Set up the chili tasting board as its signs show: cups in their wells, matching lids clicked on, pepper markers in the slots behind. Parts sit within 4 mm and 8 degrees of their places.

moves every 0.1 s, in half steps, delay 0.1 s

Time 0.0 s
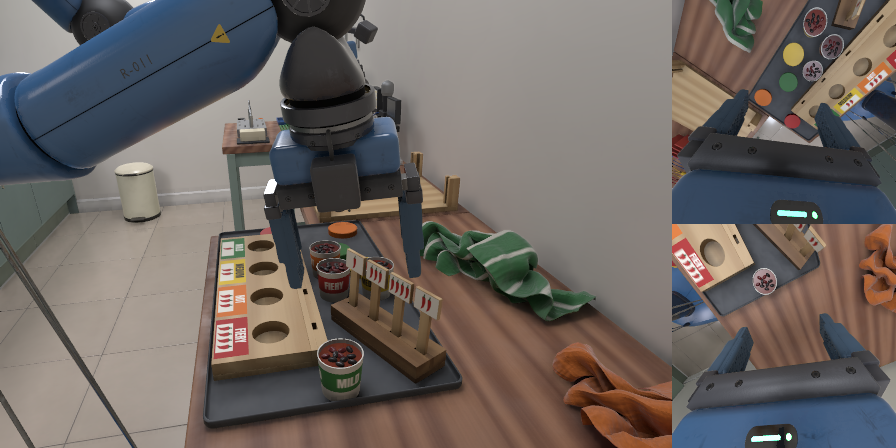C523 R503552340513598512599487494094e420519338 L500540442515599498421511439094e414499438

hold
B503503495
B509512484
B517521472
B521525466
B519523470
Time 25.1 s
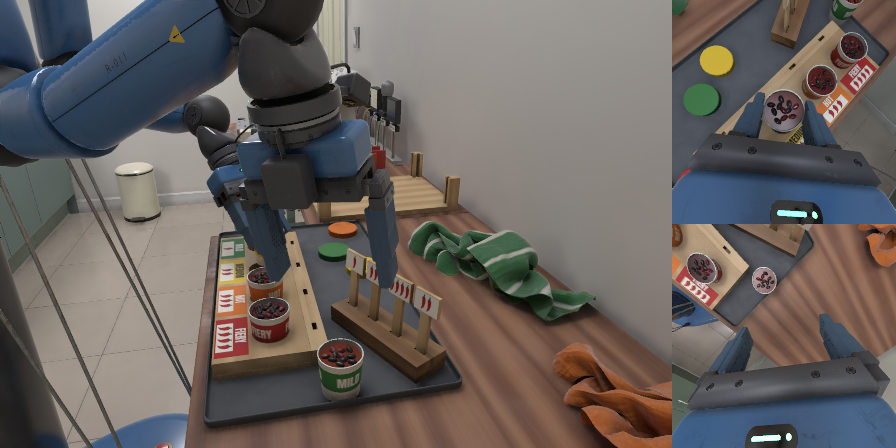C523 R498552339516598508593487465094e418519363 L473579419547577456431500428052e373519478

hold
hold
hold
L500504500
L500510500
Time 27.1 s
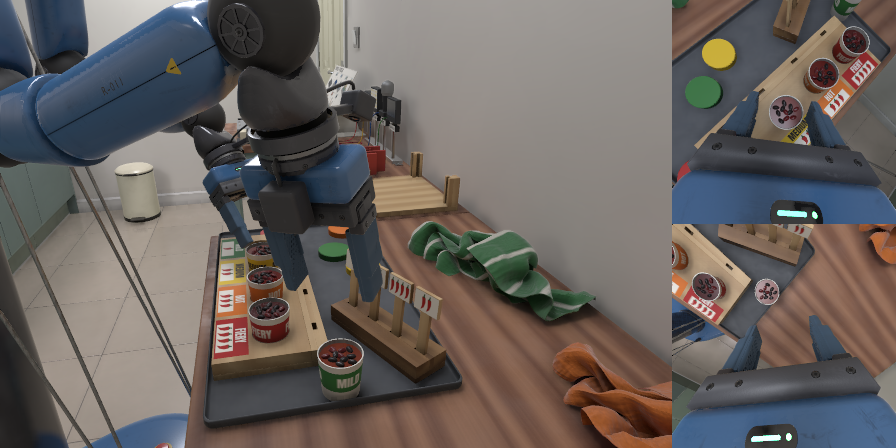C523 R499557343519597515588490454068e416520363 L471578423548576456432500426067e371519479

R502528520515516494500 L537470592502478502500
R502530522515516494500 L542484602500476500500
R502530520515516494500 L544488602500476500500
R502528520515516494500 L544488604502476502500
R504528520515516492500 L544490604502474502500
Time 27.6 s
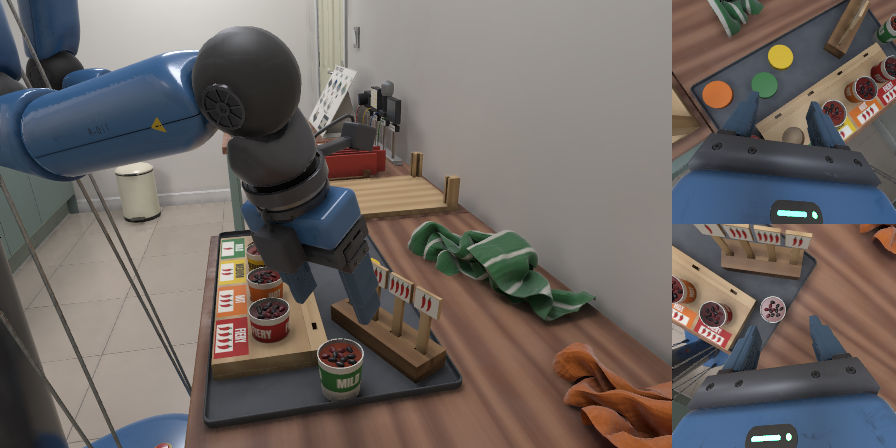C523 R499565348526593526580494440068e412520365 L481570448554577467449499414067e369519474

R504528518515516492500 L544490604502474500500
R502528518513516492500 L542488604502474500500
R504526520513516490500 L542488606502474502500
R504528520513516490500 L542490606502476502500
R504526516513514490500 L542490604500476502500
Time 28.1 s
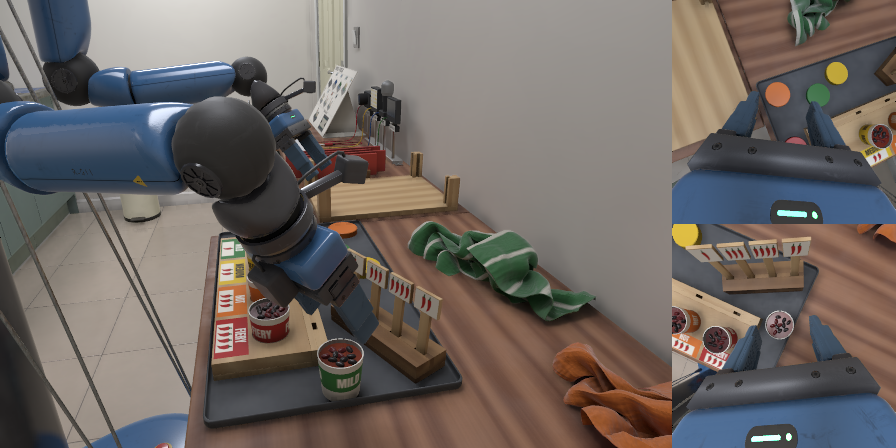C523 R500573353538586533569497428068e406520367 L493567477560578481470500405067e378520471

R502524516511514491500 L542488604500474502500
R502522514509512493500 L539488598502476502500
R503518510507510493500 L534488589502478500500
R501512508506508495500 L525492566502484500500
R501508506504506496500 L517494542500490500500
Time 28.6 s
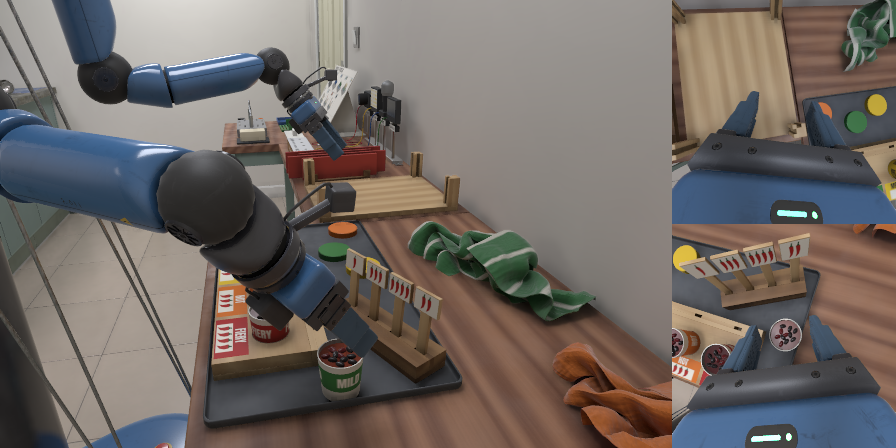C523 R501579357548580536560500420068e402520369 L503564503562579494491500400067e392520475

R500504504 L508496521500494500500
hold
hold
hold
hold
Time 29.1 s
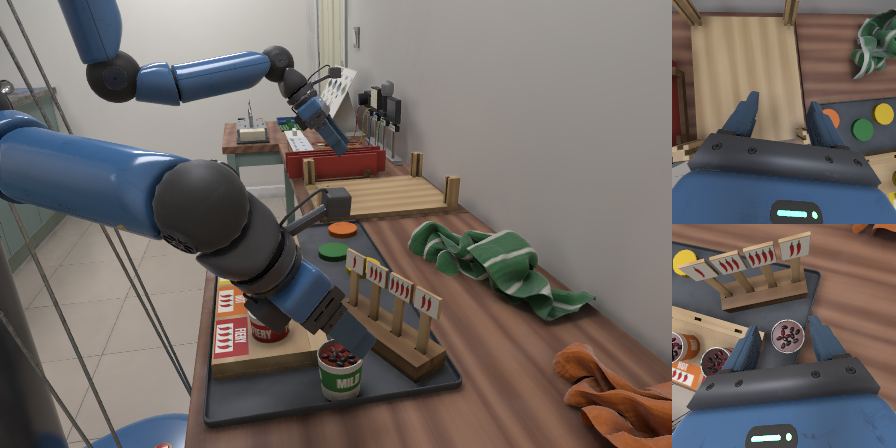C523 R501580358550579536559499419068e401520370 L504563507562579496495500400067e395520477

R500510498
R500522498
R502530498
R502530498500500500497
R500528500
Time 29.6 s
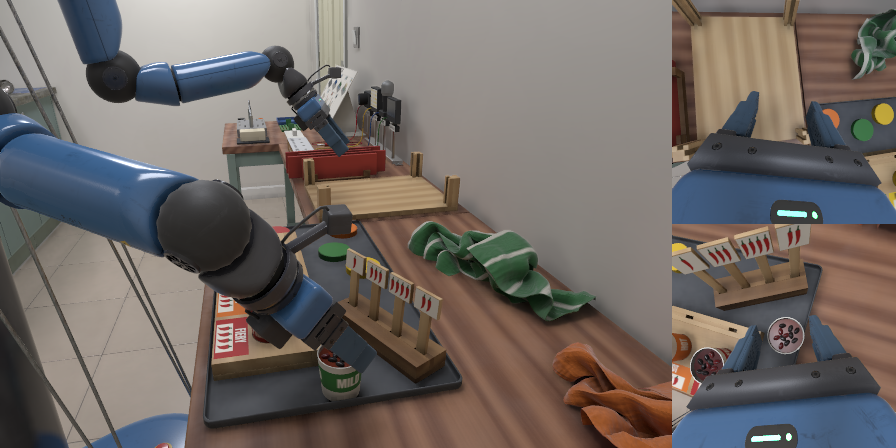C523 R502585357550579536559500419068e402520370 L504563507562579496495500400067e395520477

R498524500
R498514500
R500504500500500500497
hold
R500500500500500500497
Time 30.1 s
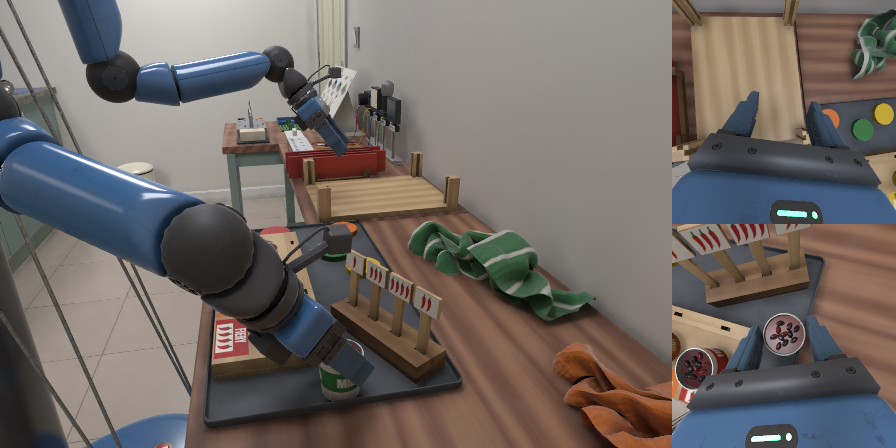C523 R502590357550579536559500419062e403520369 L504564507562579496495500400067e395520477

hold
R500498500500500500497
hold
R498500500500500500497
hold
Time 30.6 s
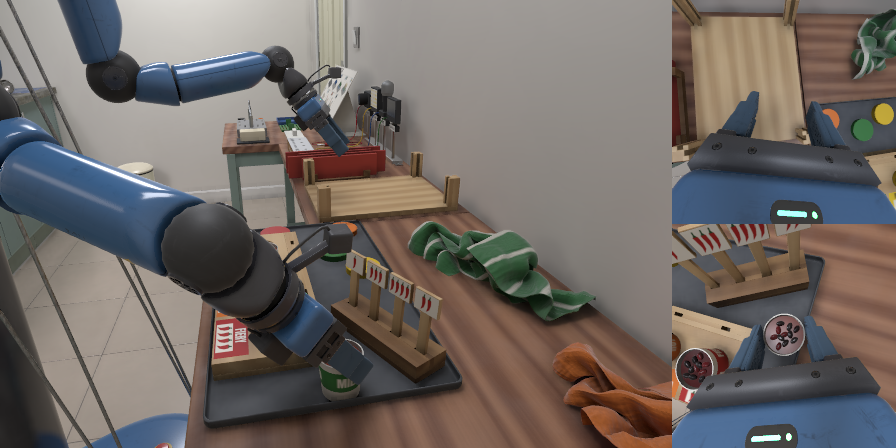C523 R502590357550579536559500419053e403520369 L504564507562579496495500400067e395520477

R500500500500500500497
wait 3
R500482500
R498460502
R495434511500498500500
R489418525500496500500
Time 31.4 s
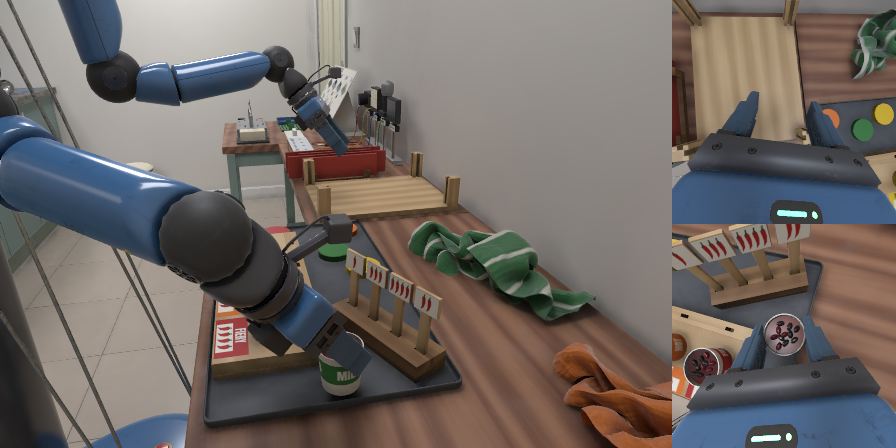C523 R501585357550579536559500419053e402520370 L504564507562579496495500400067e395520477

R478430553500490500500
R467456582502486500500
R461480597502484500500
R457494601502482500500
R457500601502482500500
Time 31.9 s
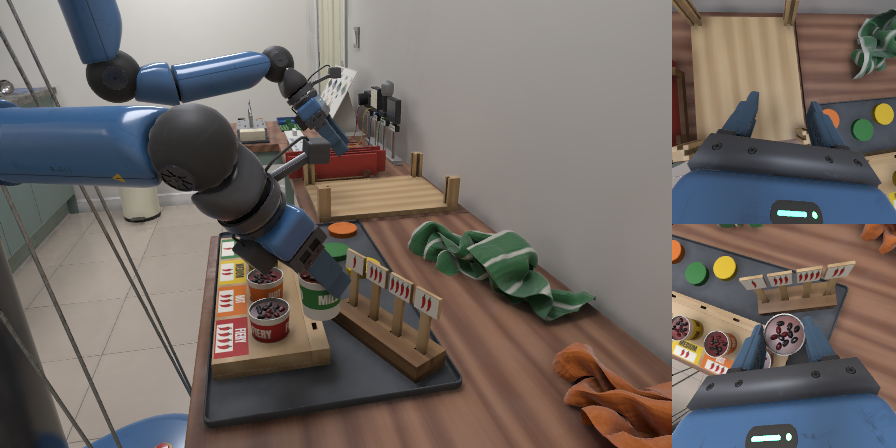C523 R496571371547579540565500424053e391519372 L504564507562579496495500400067e395520477

R457500603500482500500
R457500603500482500500
R457500603502482498500
R457502601502482500500
R457500603502482500500
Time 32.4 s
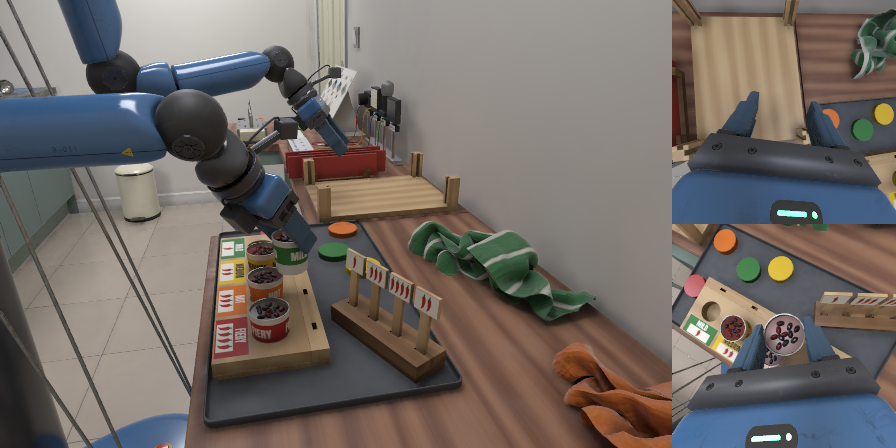C523 R484571399539579547577500436053e381516363 L504563507562579496495500400067e395520477

R457500603502482500500
R457500603502482500500
R457500603502482500500
R457504601500482500500
R464524589500484500500
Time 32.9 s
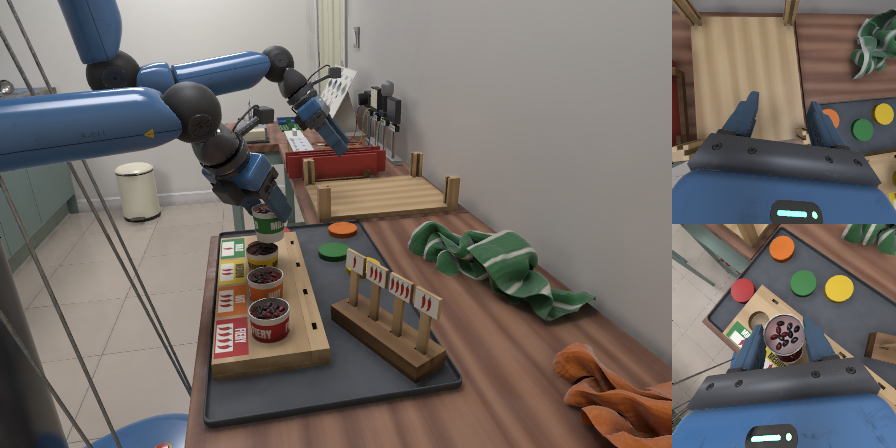C523 R471571430530579553587500451053e388517353 L504563507562579496495500400067e395520477

R472544570502488500500
R484546540502492500500
R494538515
R498522502
hold
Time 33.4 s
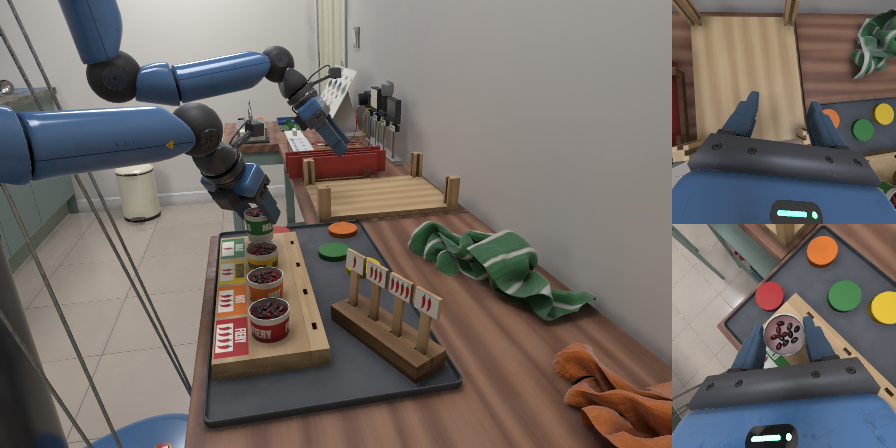C523 R465580446525579556591500459053e396519355 L504564507562579496495500400067e395520477

hold
hold
R500504502
R502512502
R502518500
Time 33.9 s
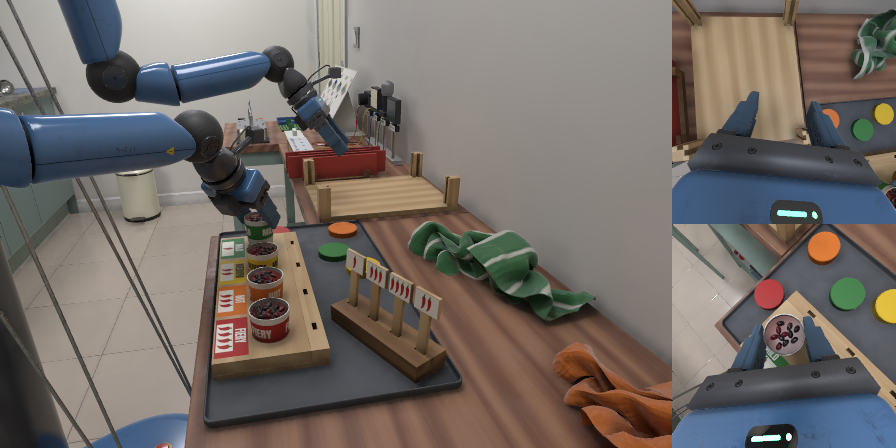C523 R464582446525579556591500460053e396519355 L504564507562579496495500400067e395520477

R500520500
R500518500
R500518500
hold
R500502500
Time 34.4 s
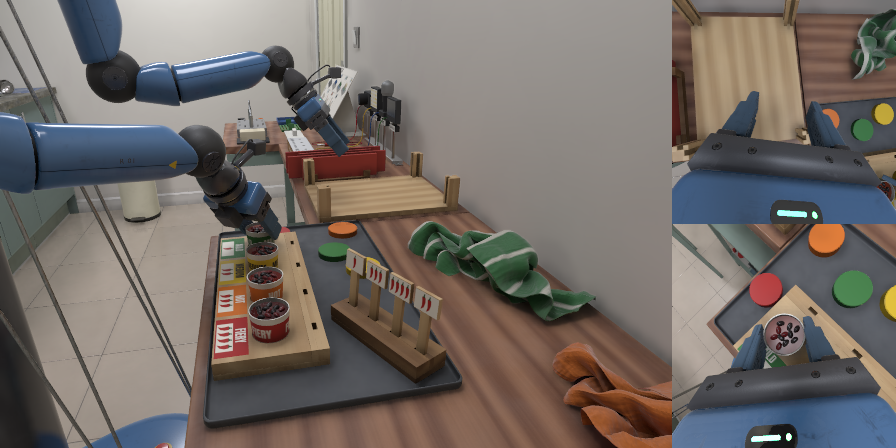C523 R465587446525579556591500460053e397519356 L504563507562579496495500400067e395520477

hold
hold
R500500500500500500515
hold
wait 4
R500490500
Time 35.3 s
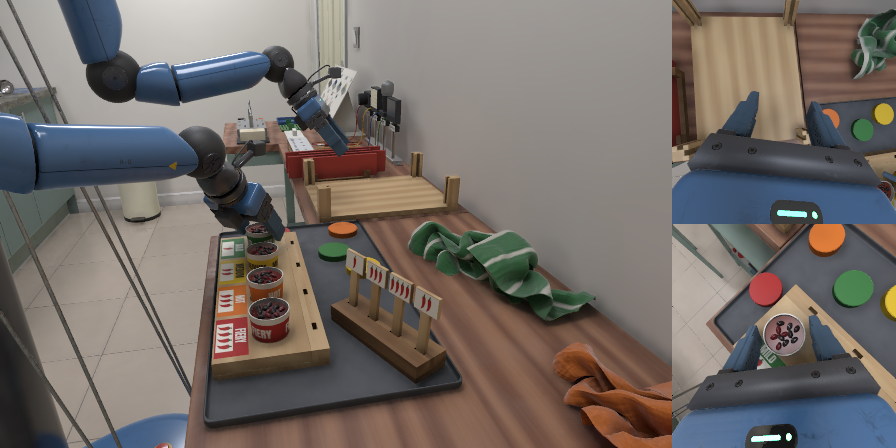C523 R465587446525579556591500460068e397519356 L504564507562579496495500400067e395520477

R500474500
R499470512496492502500
R502478534492480503500
R506492550490472503507
R504506556488468503500
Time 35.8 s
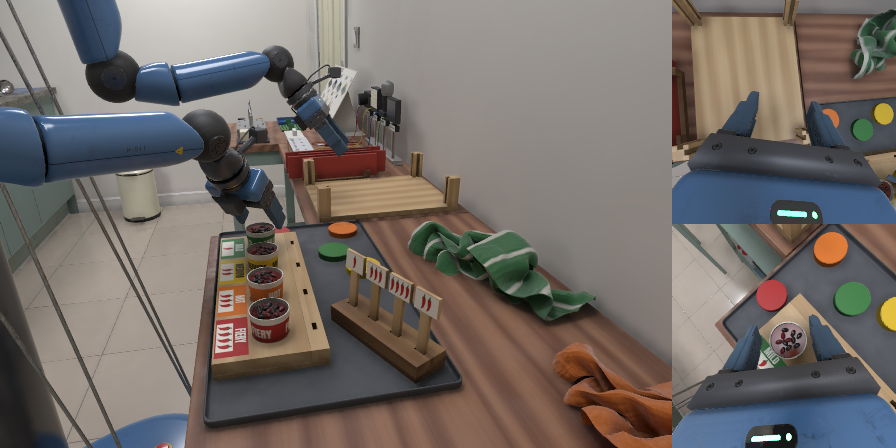C523 R465582449521580556594500466068e400520359 L504563507562579497495500400067e395520477

R504514558488466503500
R504516556488466503500
R506516552488468501500
R506518550488470501500
R502518540490476501500
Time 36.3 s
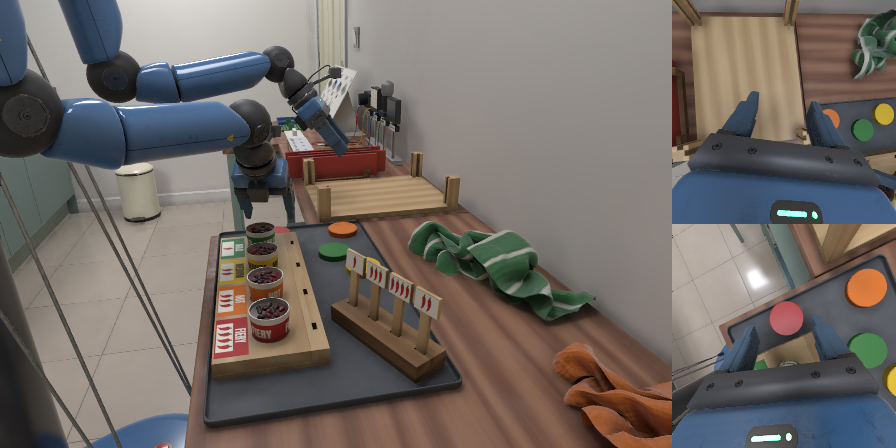C523 R466586464502587550600500497075e414520375 L504564507562579496495500400067e395520477

R503518526494484499500
R502514514498490498500
hold
hold
hold
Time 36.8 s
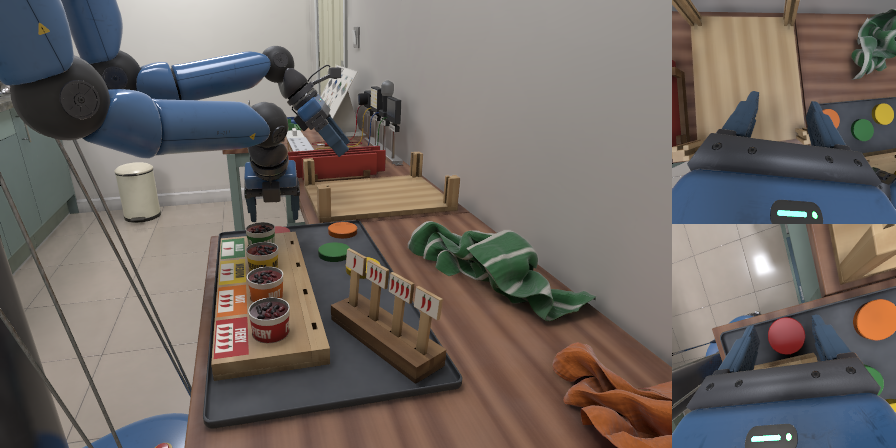C523 R467590471495589545599500511075e421518384 L504564507562579496495500400067e395520477

hold
R500518500
R500534498500500500497
R500536498
R498532498
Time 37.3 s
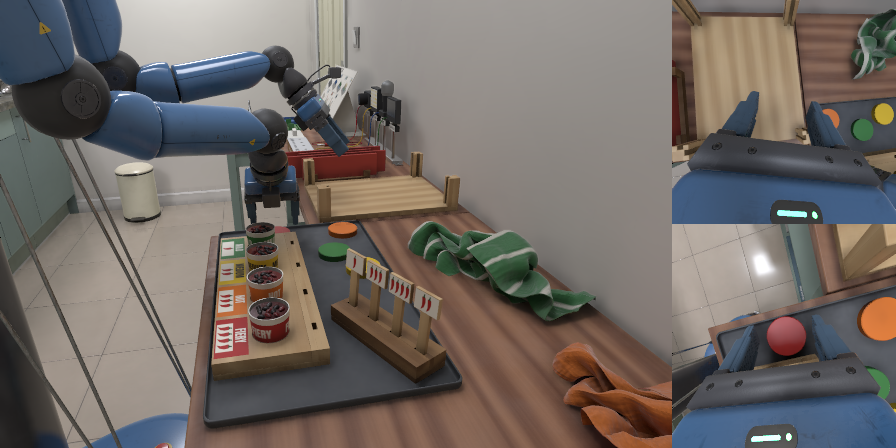C523 R467594471495589545599500511075e422517385 L504564507562579496495500400067e395520477

R498520498
hold
R500500500500500500497
hold
R500498500500500500497
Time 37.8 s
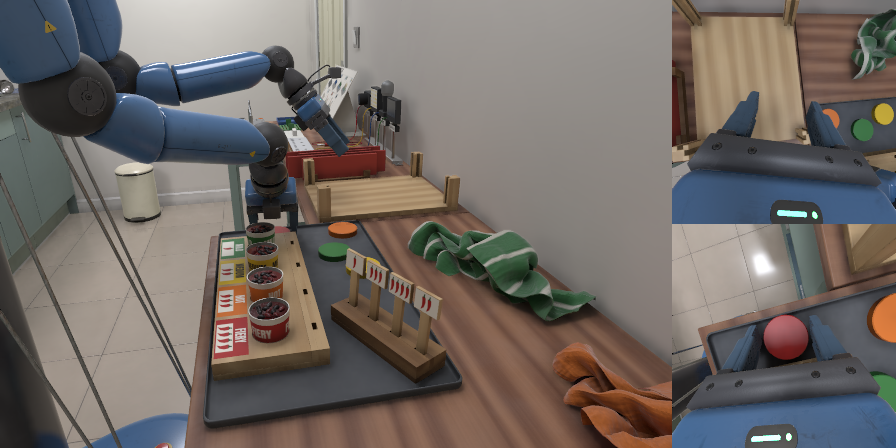C523 R467598470495589545599500511069e423517386 L504563507562579496495500400067e395520477

hold
R500500500500500500497
hold
R500500500500500500497
hold
hold
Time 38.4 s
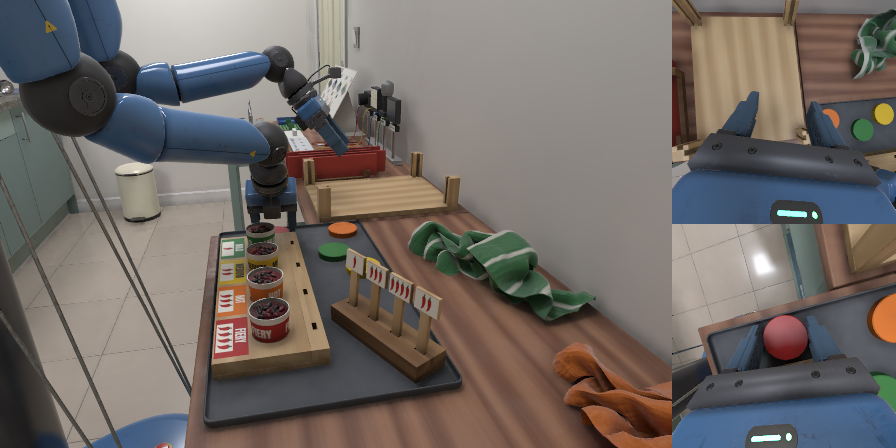C523 R467598471495589545599500511061e423517386 L504563507562579496495500400067e395520477

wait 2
R500482500
R500462498
R501440490500502500500
R502426478
R505434453500506500500
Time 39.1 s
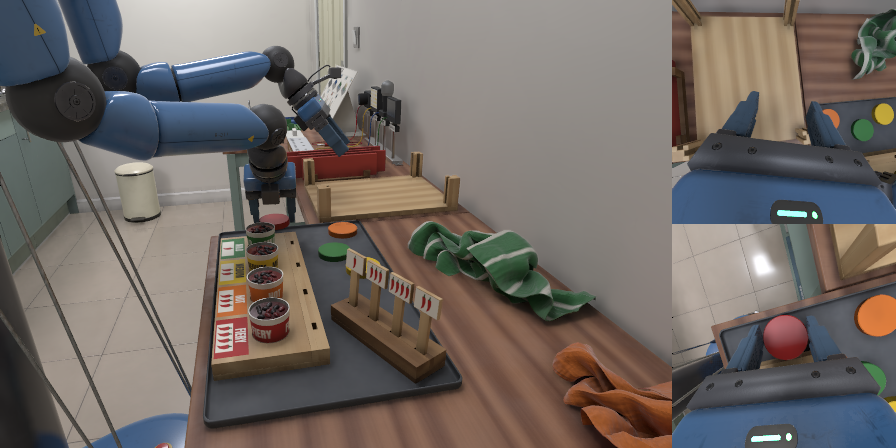C523 R467588469496589545600500510061e420518383 L504564507562579496495500400067e395520477

R510454426500510500500
R510476408500512500500
R511492400500514500500
R511500398498514500500
R513500398498514500500
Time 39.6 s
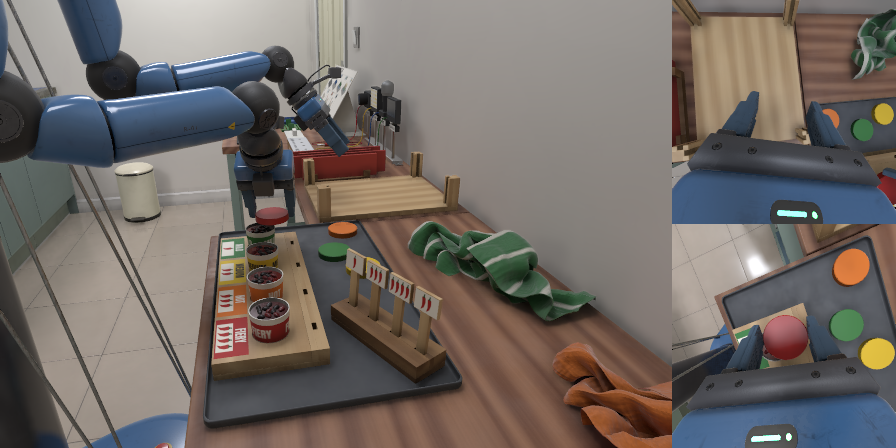C523 R469579450500589546600500501061e410520370 L504564507562579496495500400067e395520477

R513500398500514500500
R511502398500514500500
R513502398500514500500
R513502398498514500500
R513500398498514500500
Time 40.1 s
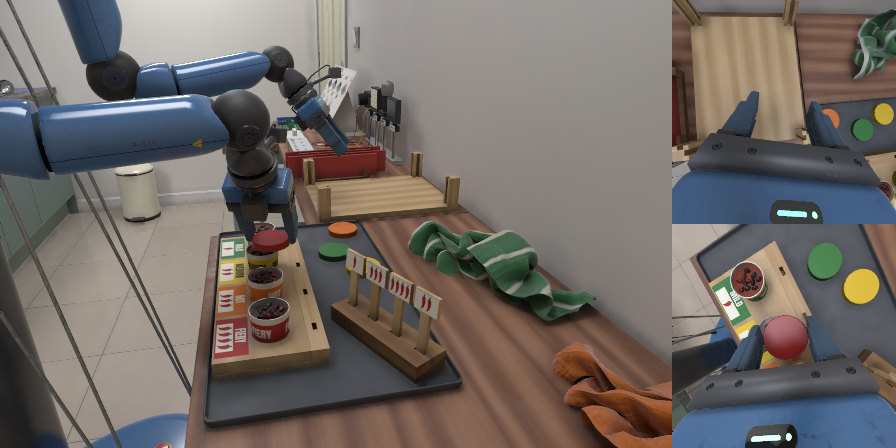C523 R473579422506589546599500488061e397520362 L504563507562579496495500400067e395520477

R513500398500514500500
R513502398500514500500
R511502398498514500500
R509502404498514500500
R511504414498512500500
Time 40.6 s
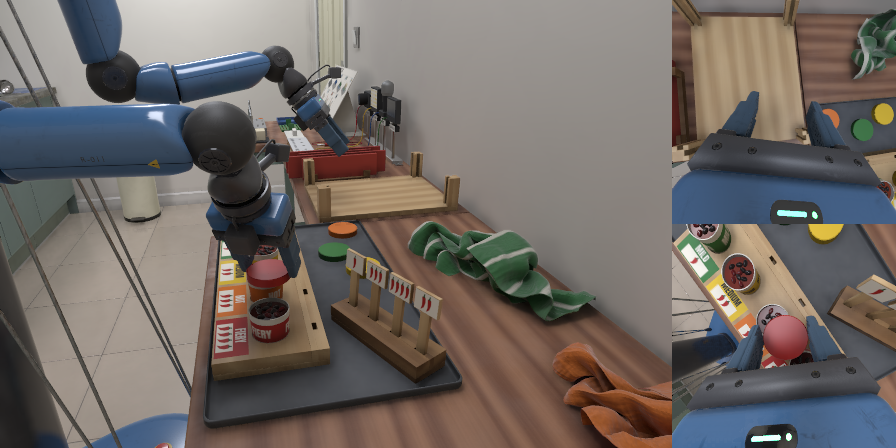C523 R476579391512589544596500473061e390519367 L504563507562579496495500400067e395520477

R509508439498508500500
R506510461498506500500
R502508482
R501502494
hold
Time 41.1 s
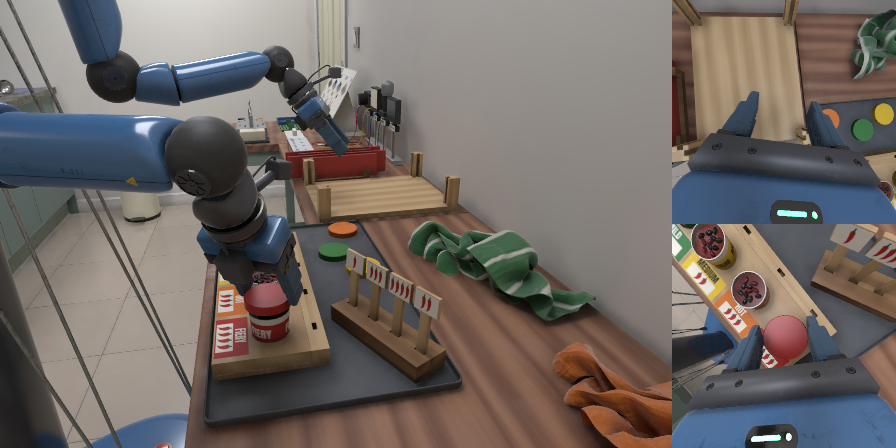C523 R478581380515589543595500468061e391519370 L504564507562579496495500400067e395520477

hold
R500506500
R500512498
R500514498
R500514498
R500508500
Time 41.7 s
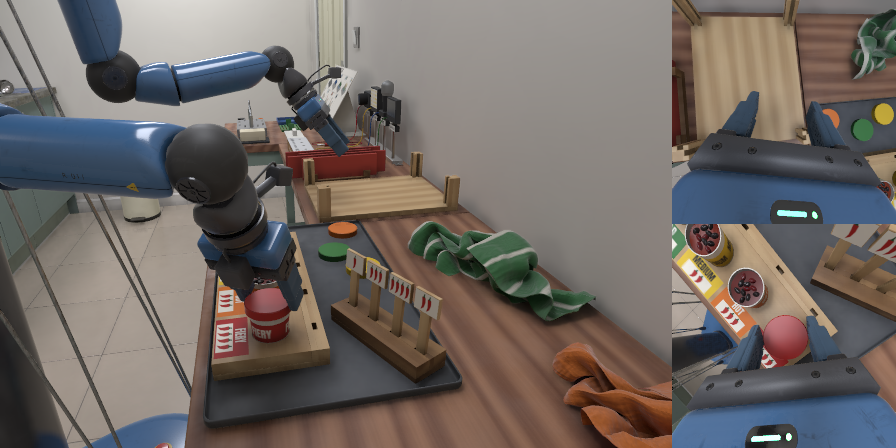C523 R478583379515589543595500468061e392519370 L504563507562579496495500400067e395520477

hold
R500500500
hold
R500500500500500500508
hold
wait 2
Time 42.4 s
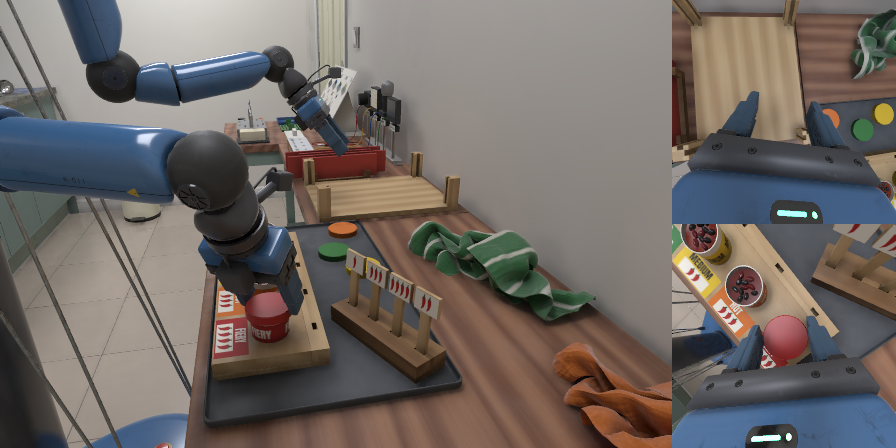C523 R478584379515589543595500468064e392519370 L504563507562579496495500400067e395520477

R500498500
R500484500
R500474500
R498482500
R498494500
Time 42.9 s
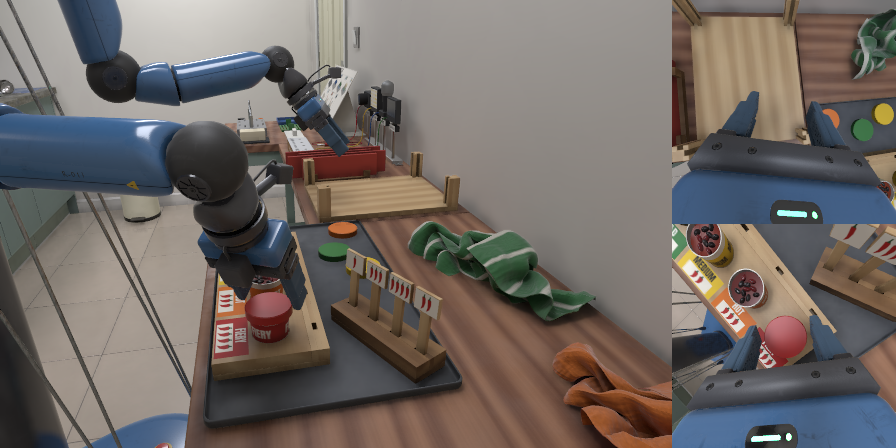C523 R478581379515589543595500468069e392519370 L504564507562579496495500400067e395520477

hold
R500500500500500500469
hold
hold
hold
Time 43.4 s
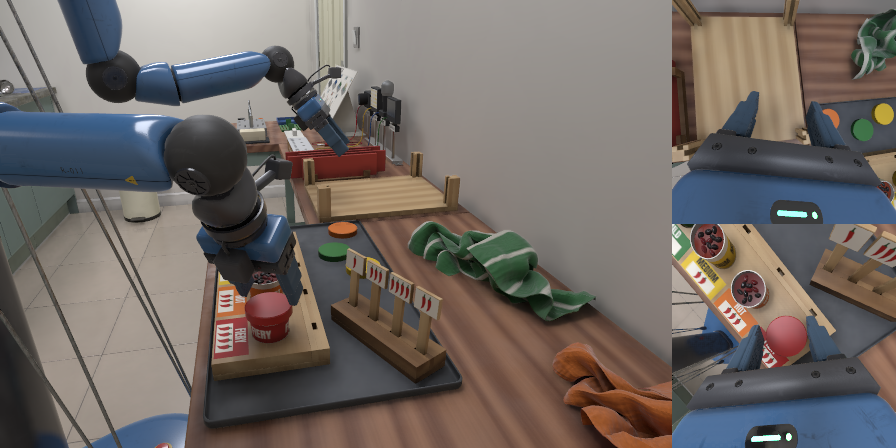C523 R478580379515589543595500468061e391519370 L504564507562579496495500400067e395520477

hold
hold
hold
R500506500
R500516500
R500520500
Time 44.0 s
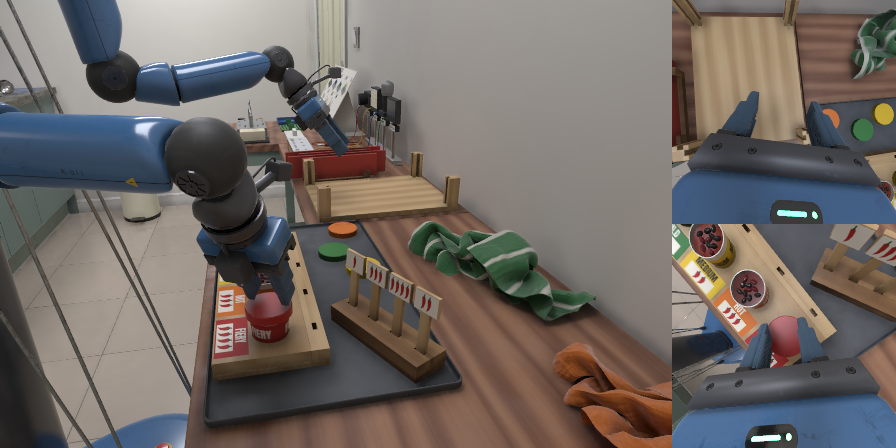C523 R478581379515589543595500468038e391519370 L504563507562579496495500400067e395520477

R498524498
R498532498
R498538500500500502500
R500538500
hold
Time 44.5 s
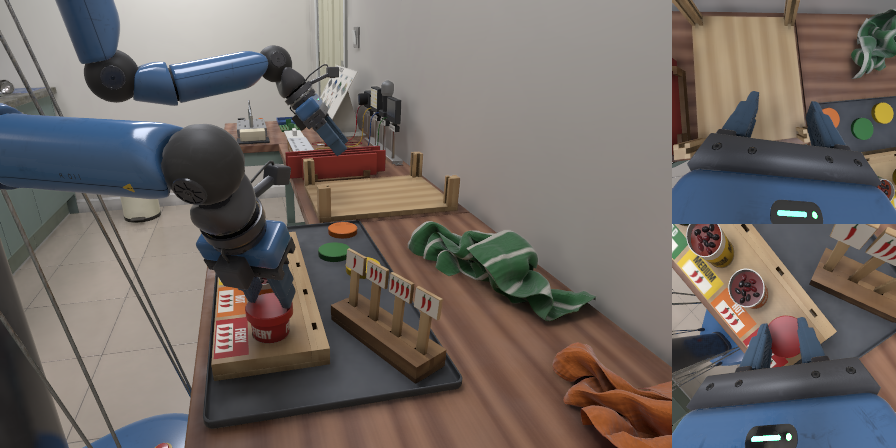C523 R478582379516589544595499468038e392519370 L503563507562578496495500400067e395519477

hold
R498518500
R498496500498500502536
R501480508
R506468519
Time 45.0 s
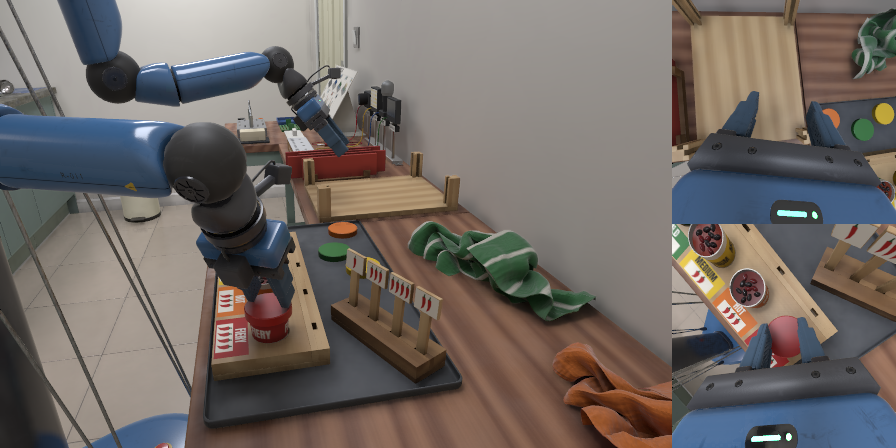C523 R478582379515589543595500468038e392519370 L504564507562579496495500400067e395520477

R512474549504502498500
R521488578506504497500
R529502595508504497500
R533514601508504497500
R533520601508504497500
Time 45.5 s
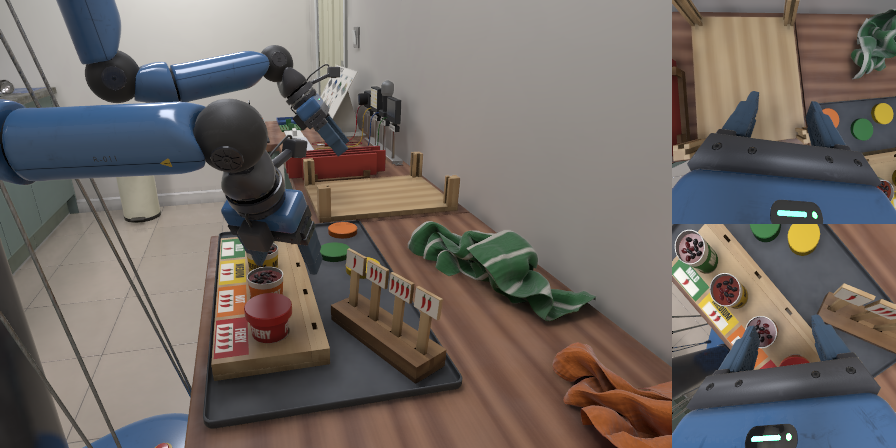C523 R482577395517587546594500466074e393519367 L504563507562579496495500400067e395520477

R533522599510504497500
R531522601510504497500
R531522601508504497500
R531522601508504495500
R531520599509504495500
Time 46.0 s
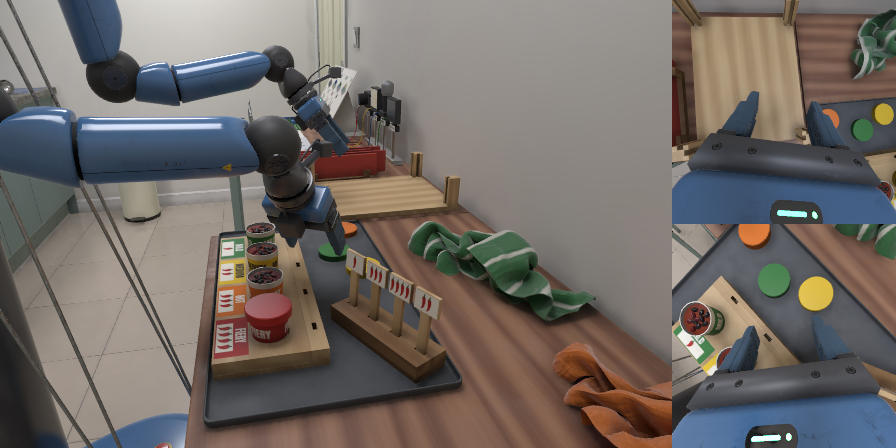C523 R492584425521583552593500462074e405520366 L504563507562579497495500400067e395520477

R531520595508502497500
R528518585508502497500
R521514564
R513508541504502498500
R506502519
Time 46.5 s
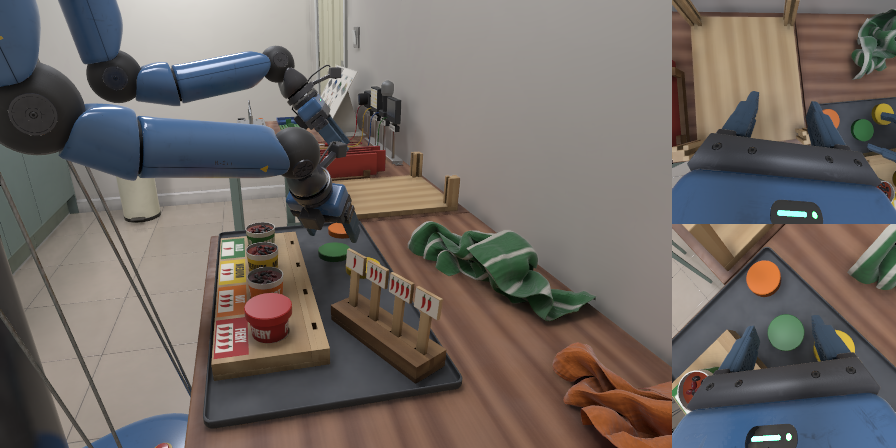C523 R498589446524580556592500460074e419519374 L505564507562579496495500400067e395520477

hold
hold
hold
R500516498
R500532498500500500497
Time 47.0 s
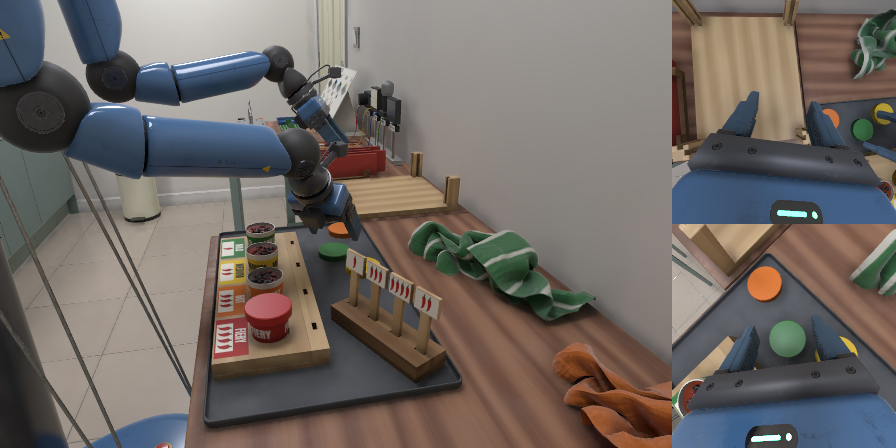C523 R499590449525579556592500460074e420519375 L504563507562579496495500400067e395520477

R500538500
R500534500
R498520500
R498506498
R500498498500500500497
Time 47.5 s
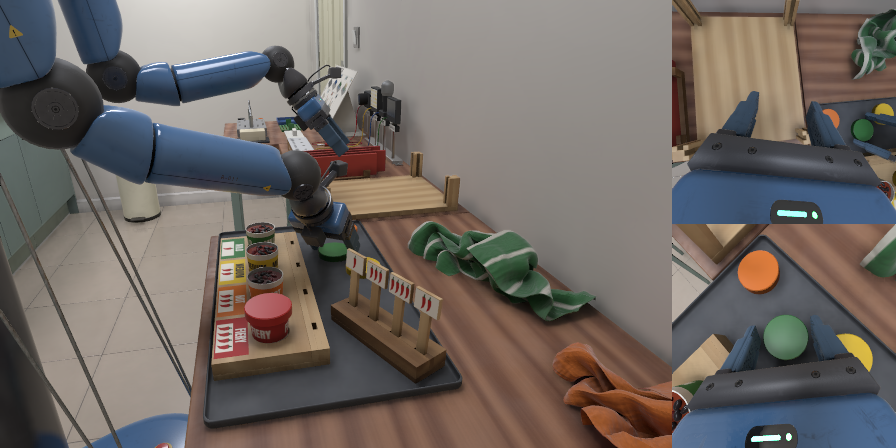C523 R499598449525579556592500460071e423518377 L504564507562579496495500400067e395520477

hold
R500500500500500500497
hold
R500500500500500500497
hold
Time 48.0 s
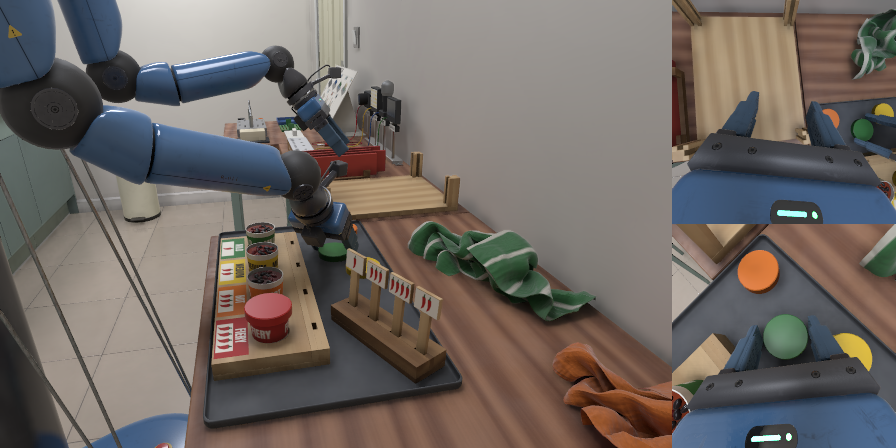C523 R499598448525579556592500460062e423518377 L504563507562579496495500400067e395520477

R500500500500500500497
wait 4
R500484500
R496464500
R484446504
R470434505
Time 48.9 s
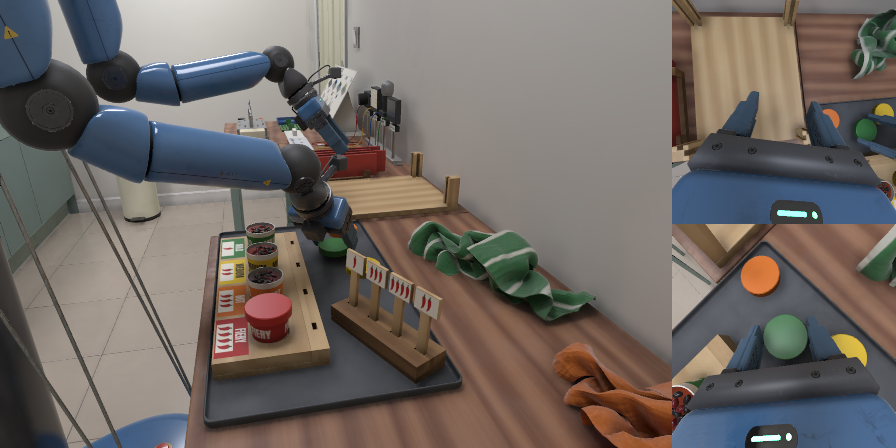C523 R499594448525579556592500460061e421519376 L504564507562579496495500400067e395520477

R446440506
R422452507
R409466498
R408476490
R412486486
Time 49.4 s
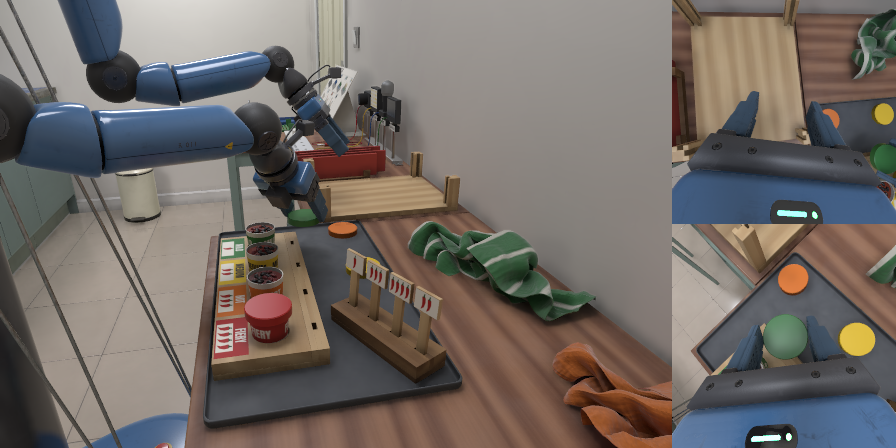C523 R483580449525579556591499460061e407520367 L504564507562579496495500400067e395520477

R424496486
R449508490
R471514495
R488512497
hold
